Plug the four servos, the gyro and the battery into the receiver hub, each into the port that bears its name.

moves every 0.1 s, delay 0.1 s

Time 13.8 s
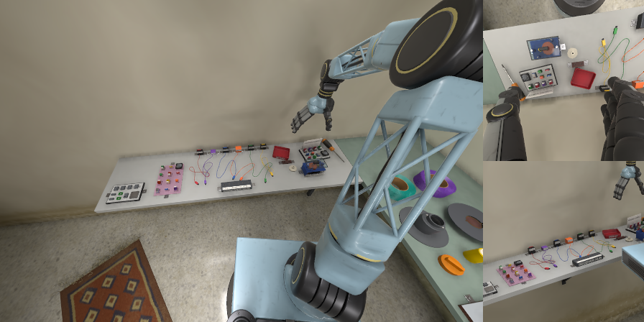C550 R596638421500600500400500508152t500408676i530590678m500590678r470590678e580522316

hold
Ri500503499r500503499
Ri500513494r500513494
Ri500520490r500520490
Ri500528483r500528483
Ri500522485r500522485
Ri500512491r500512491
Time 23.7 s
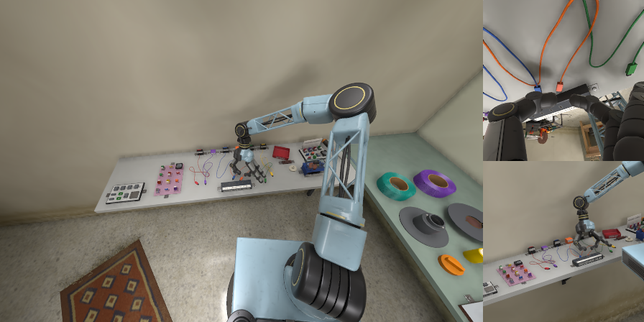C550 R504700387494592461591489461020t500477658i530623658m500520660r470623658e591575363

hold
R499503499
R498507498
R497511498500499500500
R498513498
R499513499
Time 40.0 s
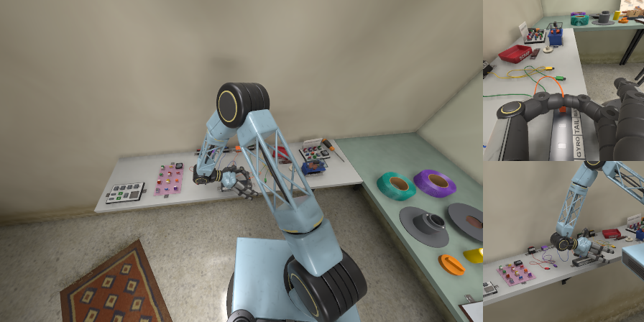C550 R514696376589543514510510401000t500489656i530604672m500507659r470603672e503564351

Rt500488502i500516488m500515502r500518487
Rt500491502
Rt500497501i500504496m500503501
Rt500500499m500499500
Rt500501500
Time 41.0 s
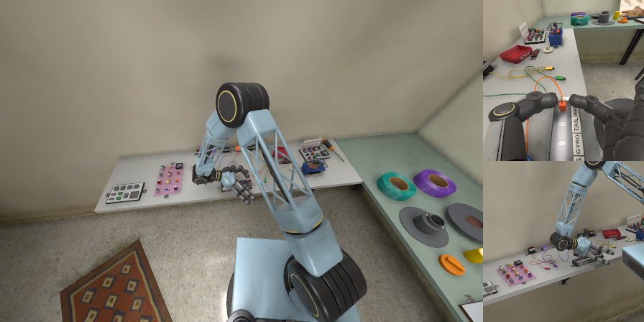C550 R513695375589543514511510401018t500478658i530624657m500520660r470624657e503564351

R490482498491492506500
R494481498489490508500
R499479499488489510500
R502479500487489510500
R508481502487489510500
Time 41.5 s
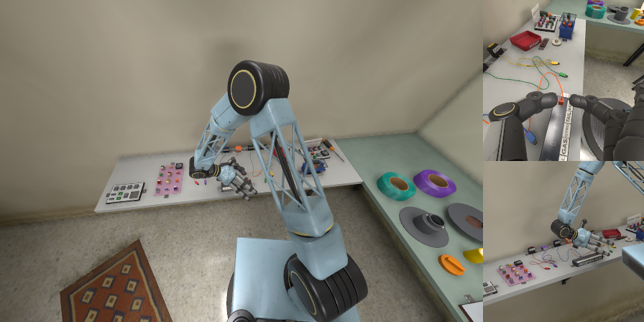C550 R509687375580556519525496403018t500478658i530624657m500520660r470624657e512550345

R513485504487489510500
R518490506487489510500
R520495507488489510500
R521498507488490510500
R521499507487490510500
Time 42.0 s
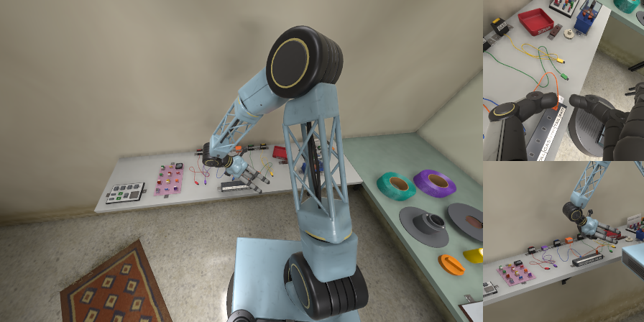C550 R516680377562576519550480416018t500478658i530624657m500520660r470624657e533535337

R521501507487489511500
R521502507487489511500
R521503507488489510500
R520504507488489510500
R520505507487489510500
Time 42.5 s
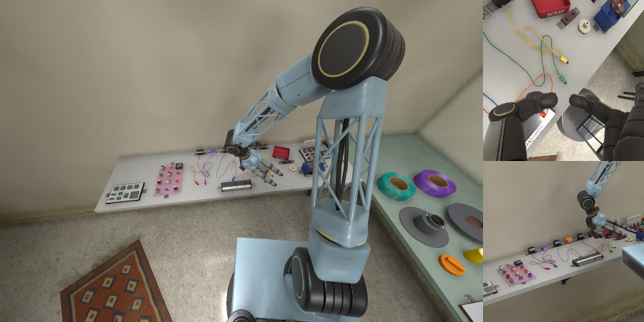C550 R527681381543590510570473434018t500478658i530624657m500520660r470624657e554529332

R520506507487489510500
R519509507487489511500
R518511506487489511500
R514514506488489510500
R510517504488489510500
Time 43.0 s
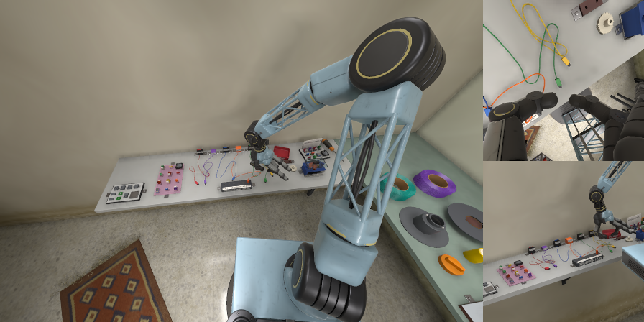C550 R537686384524597494587476457018t500478658i530624657m500520660r470624657e575533334

R506519503487489510500
R505520502487489510500
R502518502488489510500
R501514501488489510500
R500509501491492508500
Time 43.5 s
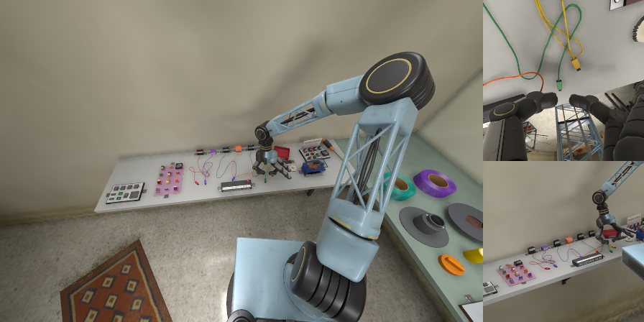C550 R539696385509596475597486482018t500478658i530624657m500520660r470624657e594549344

R501506500494495505500
R500502499497497502500
hold
hold
R499506501500499500500
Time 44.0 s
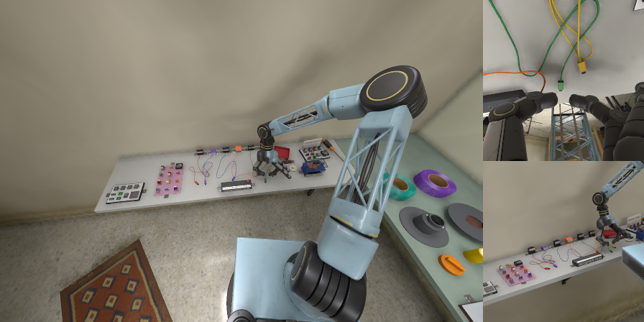C550 R539698385505595468599491490018t500478658i530624657m500520660r470624657e601557348

R499512502500498500500
R499517502500498500500
R499518500500498500500
R499516500
R500512500
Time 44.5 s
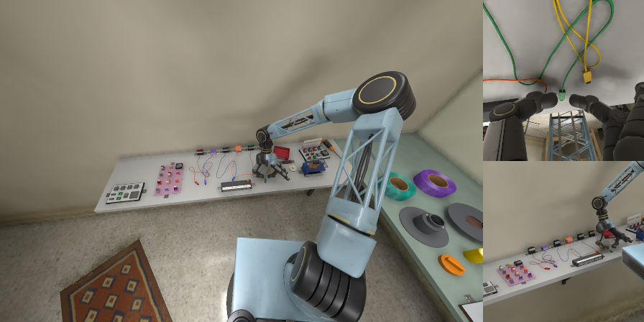C550 R539704386506594468599492493018t500478658i530624657m500520660r470624657e600562352

R500508500
R500505500
hold
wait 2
Rt500502501m500497500
Rt500503501m500495500
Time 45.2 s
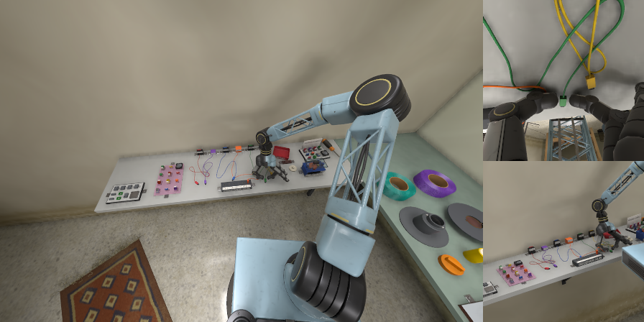C550 R539708386506595468599492494017t500479657i530624657m500520660r470624657e600565354

Rt500503501
Rt500503501m500495500
Rt500503501m500495500
Rt500503501m500495500
Rt500499500m500499499
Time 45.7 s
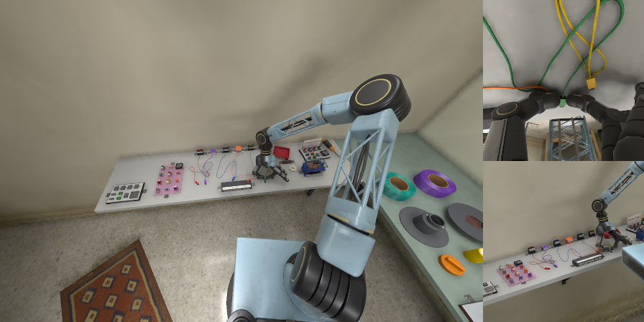C550 R539708386506595468599492494008t500483657i530624657m500514660r470624657e600565354

Rt500502499i500498502m500494497r500498502
Ri500496504r500496504
Ri500495504
Ri500494505
hold
hold
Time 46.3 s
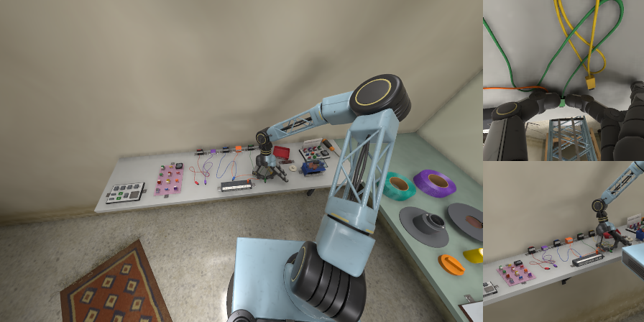C550 R539708386506595468599492494006t500483657i530619661m500512660r470620661e600565354

hold
R501500499501501499500
R500497499503502497500
R500493499506505494500
R499488499510508491500t500503499i500499501m500495498
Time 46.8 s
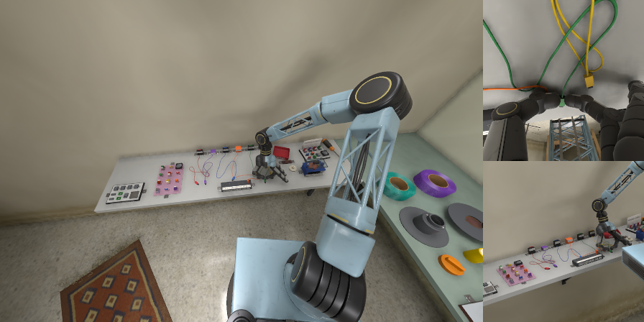C550 R539707386508595471599489491005t500483658i530617663m500511660r470619662e599563353

R499483499512509489500t500504498i500498502m500494497r500499500
R498479499512509489500t500505498i500497502
R498479499512510489500m500493496
R498479498512510489500t500506497m500492496r500502498
R496479498512509489500i500498502m500491496
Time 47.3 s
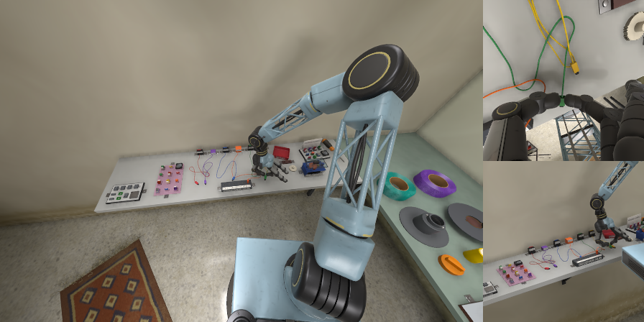C550 R539698386524597489592474469005t500483658i530614665m500511660r470613667e583546346

R493479498512509489500t500507497i500497502m500490495r500504497
R489482496511510489500
R486485495511510489500t500508496i500499500m500488494r500504497
R483488495512509489500t500509495i500498501m500487493r500502498
R481490494512509488500i500497502m500486492r500501499
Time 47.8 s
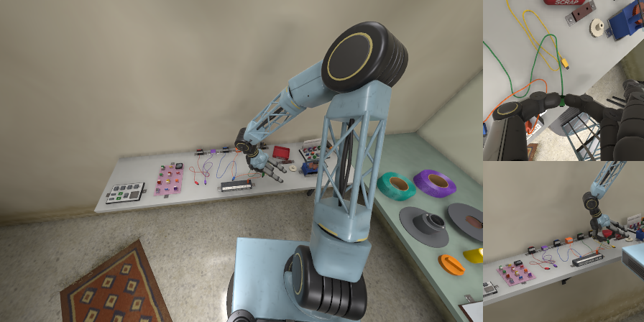C550 R534688384542591504578466447005t500483659i530611667m500511660r470614666e563535339

R480494493512510489500
R479497494512510489500t500510494i500496502m500485491r500502498
R479498494512510489500
R478499494512509489500t500511493i500497502m500484490r500502498
R478500493512509489500
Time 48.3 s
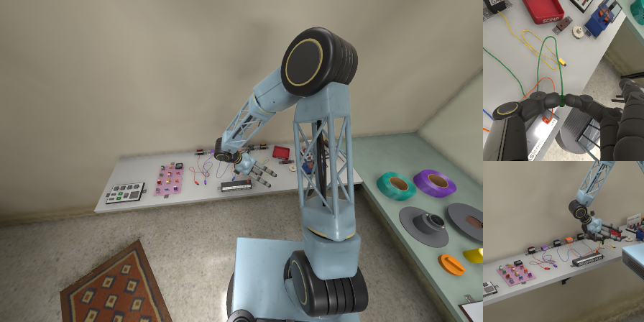C550 R523685381561578513558467426004t500483659i530606670m500511660r470609670e542536340

R479501493511510488500t500512493i500497502m500482489r500504497
R479502494511510489500
R479502494512509489500t500513492i500497502m500481488r500504497
R479502493512509489500
R479504494512510489500t500514491i500497502m500480487r500503498
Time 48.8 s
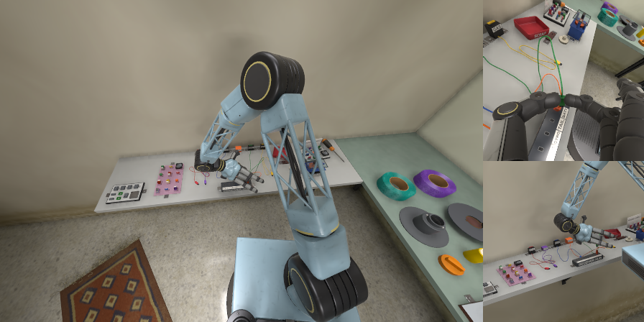C550 R511685377578560515537475411004t500483659i530603672m500511660r470607671e520546345

R479506495512510489500
R481508494512509489500t500515491i500497501m500478486r500503498
R486511495512509489500
R494514497512510489500t500513492i500497501m500482488r500500499
R500514500510508490500t500510494i500495502m500485491
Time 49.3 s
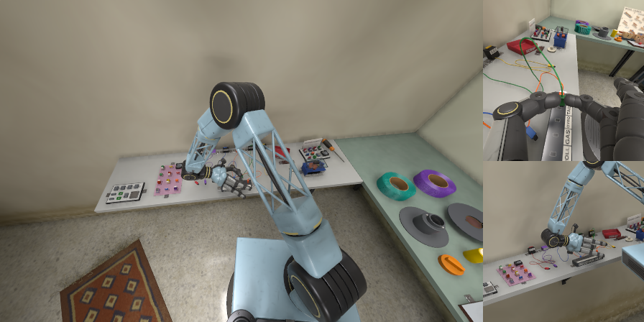C550 R502689375591540510515491402004t500483659i530599674m500511661r470608670e499562348

R503511500507506493500t500512492m500483489
R503508500504503496500t500511493m500484490r500503498
R503505500t500508495i500497501m500488493r500504498
R501503500i500499501
Rr500504497
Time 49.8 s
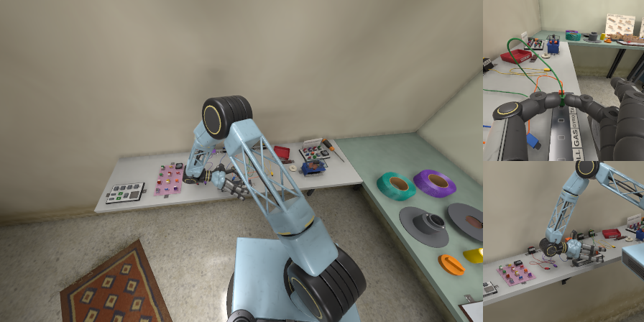C550 R503694374595530506507498400004t500483659i530594676m500511661r470605673e492573350

hold
Rr500500499
Rr500496502
Rr500494503
Rr500493504
hold
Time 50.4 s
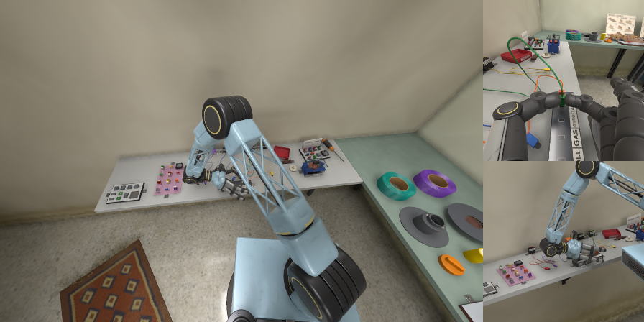C550 R503694374595530506507498400004t500483659i530594677m500511661r470604672e492573350

Ri500501499r500496502
R501500500501500501500
R501501500
R501502500500500501500r500498500
R501503500500500501500
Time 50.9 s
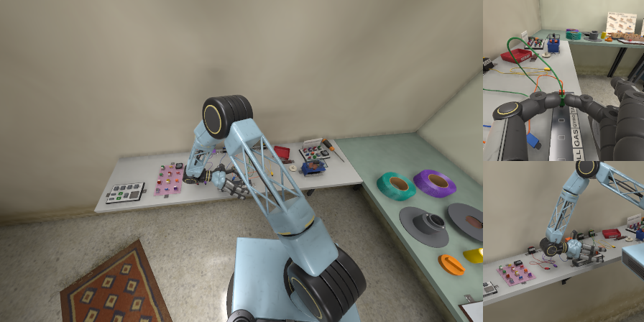C550 R503694374595531506507499400004t500483659i530594676m500511661r470597676e492573350

R502503500r500498501
R502503500
R501503500
hold
R500502500t500510494m500486492
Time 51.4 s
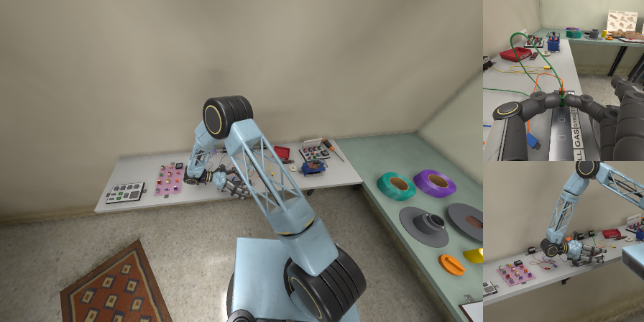C550 R504696374595532506507499400004t500483659i530595676m500511661r470595676e492573351

Rt500511493m500484490
Rt500512492m500482488
Rt500514491m500480487
Rt500515490m500478485
Rt500516490m500477484
R501501500500500502500
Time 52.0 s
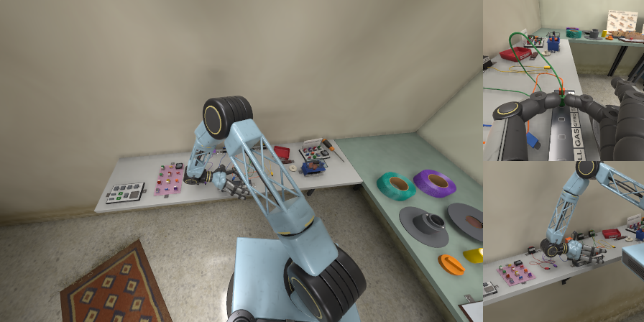C550 R504696375595532506507499400004t500483659i530595676m500511661r470595677e492574351

R501500500499500505500
R501500500499500510500
R501499500498500515500
R501499500498500518500
R502499500497501519500t500513492i500498501m500481488r500498500
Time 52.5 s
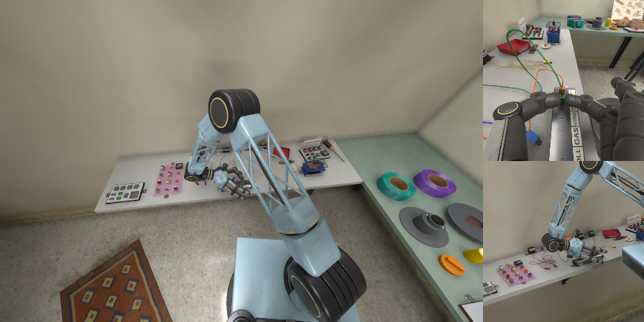C550 R504696375589545506507499400004t500483659i530595676m500511661r470595677e499566350

R502499500497501519500t500510494m500485491e540470498
R502499500498500519500t500512492i500499501m500483489r500499500
R502499499498500520500t500510494m500485491
R501499499497500520500t500508495i500499500m500488493
R502500500497501519500i500499500m500487492
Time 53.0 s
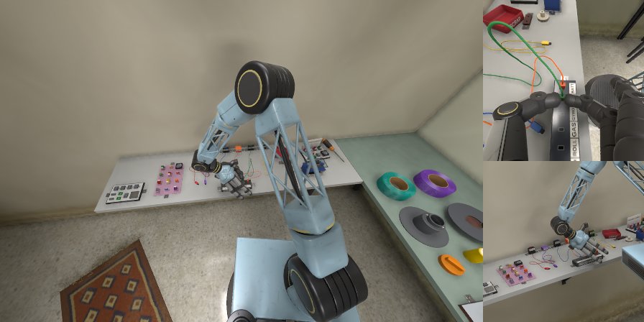C550 R504696374568573504508498400004t500483659i530594677m500511661r470593677e519550348

R503500500497501519500i500501500m500488493r500501500
R502500500497500519500t500509494i500502499m500486491
R503500500497500519500t500511494m500483490
R502501500498500517500t500512493m500481488
R502501500498500513500t500514491m500479486
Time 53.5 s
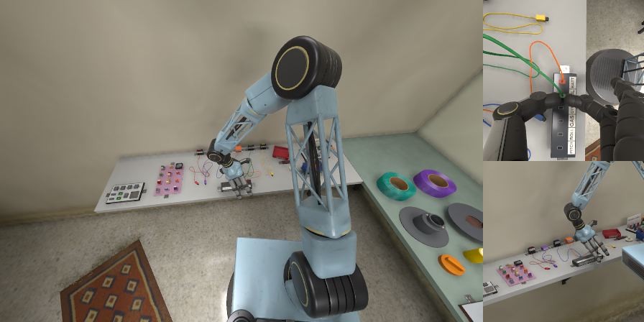C550 R504696374541591501508497400005t500483659i530594677m500511661r470594677e539539343

R501501500498500508500t500515490m500477484
Rt500516490m500476483
hold
hold
hold
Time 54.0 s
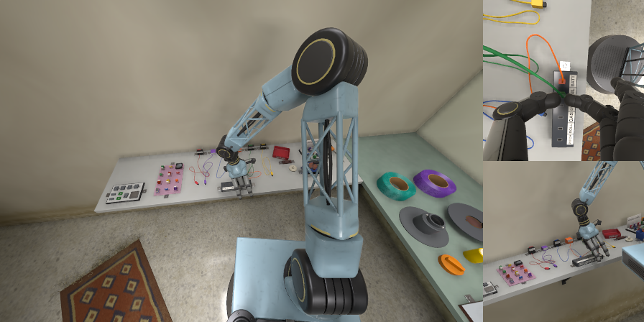C550 R504696375526597499509496400004t500483659i530594676m500511661r470594677e548537342

R499503500
R499504500
R499506500
R499508500
hold
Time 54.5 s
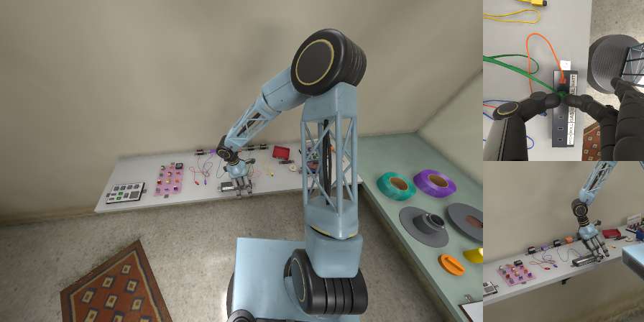C550 R504697375525597499509496400005t500483658i530594676m500511661r470594677e548537342

hold
hold
hold
R500505499
R501507499
R501507500
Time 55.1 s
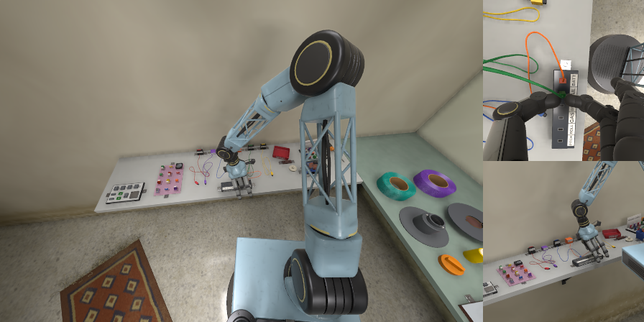C550 R504697375525597499509496400005t500483658i530594676m500511661r470594677e547538343

R501507499
R501507499
hold
hold
R501505499500500501500t500508496m500487493
R501503499500500502500t500500501m500499500
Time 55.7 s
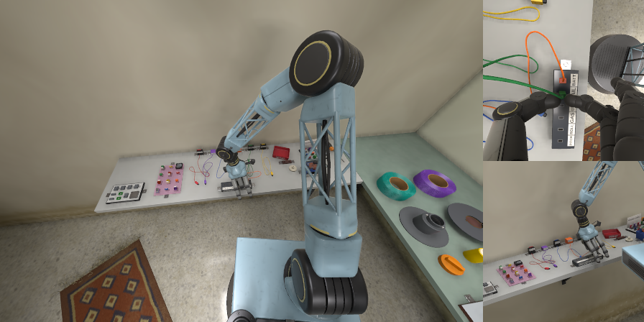C550 R504698375525597499509497400005t500483658i530594676m500512660r470594677e547538343

Rt500499500m500501500
hold
Rt500498500m500502500
hold
Rt500494501i500502499m500506501r500502499
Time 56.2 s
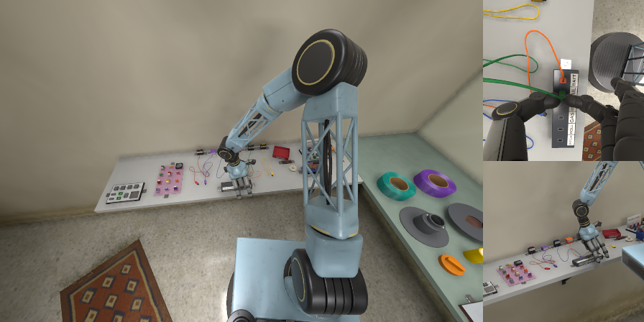C550 R504698375523597499509497400006t500482658i530594676m500512660r470594677e548538343

Rt500492501i500515492m500508500r500516492
Rt500492501i500520489m500506500r500517491
Rt500497500i500517490r500516490
R500499501t500501500i500514490r500513491
R500495500t500503500i500512491r500513490
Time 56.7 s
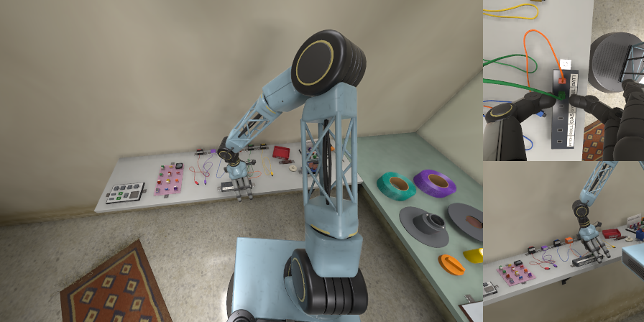C550 R504698374524597499509497400021t500475658i530612667m500520660r470610668e548538343

R499490500r500510492
R497481500499497501500i500505496r500505495
R496473500497494502500r500504496
R498469501496489502500i500501499r500504496
R497470501495485503500r500503497
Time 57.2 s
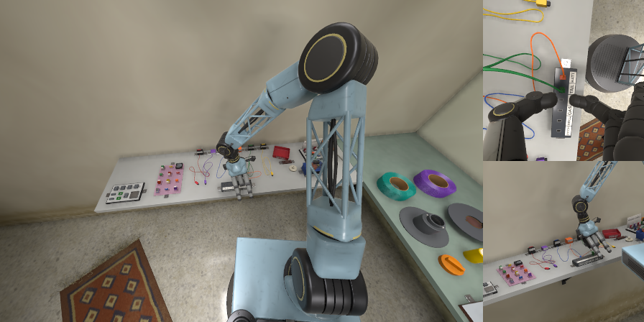C550 R503690374522597498514495401019t500478658i530624658m500520660r470621661e552534339

R488477502494483504500
R479484504493483504500
R472492505493483503500r500503497
R470497505494483503500r500503497
R469500505494483504500r500503497
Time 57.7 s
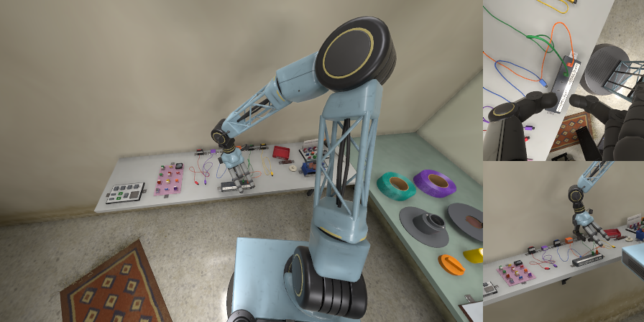C550 R494679376517598494544487411019t500478658i530625657m500520660r470619662e558534338

R469501506494483504500r500506494
R469503505495483504500
R469503505495483504500
R470503505494483504500
R470505505494483504500
